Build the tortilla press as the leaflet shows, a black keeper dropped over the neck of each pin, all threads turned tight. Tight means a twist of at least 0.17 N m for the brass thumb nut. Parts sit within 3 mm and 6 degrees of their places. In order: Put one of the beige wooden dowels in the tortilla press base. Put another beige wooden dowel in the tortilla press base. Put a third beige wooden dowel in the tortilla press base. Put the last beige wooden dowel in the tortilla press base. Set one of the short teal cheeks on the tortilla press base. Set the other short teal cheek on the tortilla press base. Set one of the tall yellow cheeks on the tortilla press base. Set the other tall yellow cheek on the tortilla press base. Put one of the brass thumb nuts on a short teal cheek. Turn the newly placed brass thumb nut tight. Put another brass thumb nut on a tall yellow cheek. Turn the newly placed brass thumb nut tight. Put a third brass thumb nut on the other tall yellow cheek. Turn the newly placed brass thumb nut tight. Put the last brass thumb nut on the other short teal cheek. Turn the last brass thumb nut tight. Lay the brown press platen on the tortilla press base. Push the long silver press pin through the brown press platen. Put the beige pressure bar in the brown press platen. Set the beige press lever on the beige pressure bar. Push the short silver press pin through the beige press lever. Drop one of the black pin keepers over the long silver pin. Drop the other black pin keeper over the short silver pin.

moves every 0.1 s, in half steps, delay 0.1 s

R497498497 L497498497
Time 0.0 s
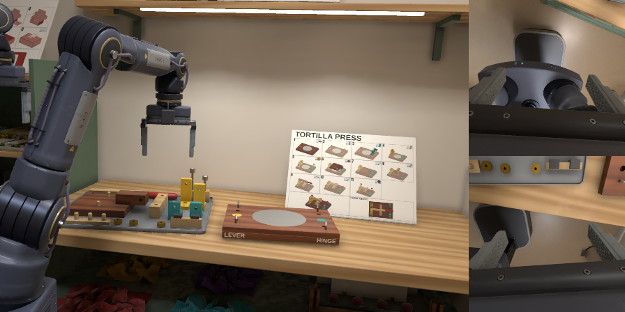C511 R460554532500600500600500506110e433489459 L364533509500600500600500505110e303486461

R497492497 L497494497
R498480498e500482500 L498480498e500482500
R498462498e500464500 L498464498e500464500
R500450498e500454500 L497452497e500454500
R499444496e500456500 L497444497e502456500
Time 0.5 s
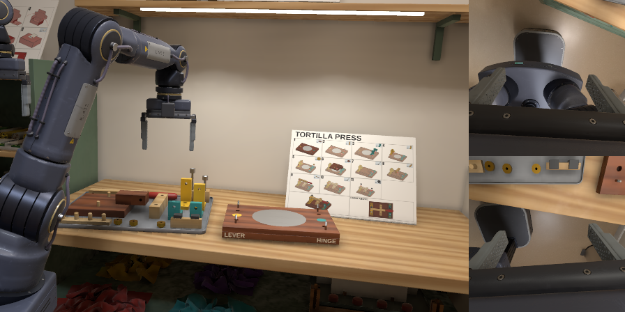C511 R460548532500600500600500506110e433486459 L364528509500600500600500505110e303482461

R498448498e500456500 L499448496e502458500
R498456498e500458500 L500458498e500458500
R497458497e500458500 L498460498e498458500
R497460497e500458500 L498462498e498458500
R497472497e500460500 L497472497e498460498
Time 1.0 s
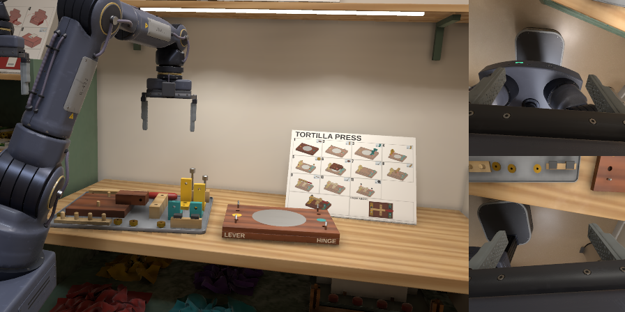C511 R460536532500600500600500506110e433474459 L364515509500600500600500505110e303470461

hold
hold
hold
hold
hold
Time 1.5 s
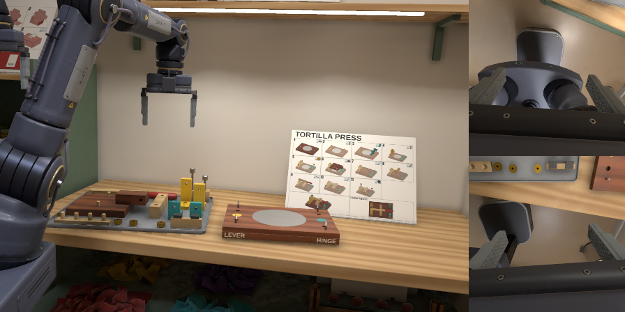C511 R460534532500600500600500506110e433469459 L364513509500600500600500506110e303465461

B502499500
B511497500
B526493500
R499500506 B540490500
B548487500
